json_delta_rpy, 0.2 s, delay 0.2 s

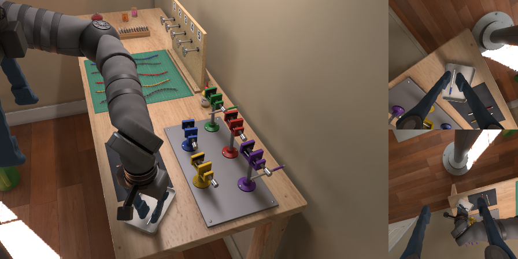R 327 -94 364, 0 0 -100, -14 99 0, 124. L 502 -43 38, 4 7 -100, -88 47 -1, 13. Camera 540 -472 677, 10 74 -66, 99 -10 4

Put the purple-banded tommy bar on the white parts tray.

{"left": {"position": {"x": 29.2, "y": 4.4, "z": 28.6}, "rotation": {"roll": -1.5, "pitch": -3.1, "yaw": -6.1}, "grip": 0.18}}
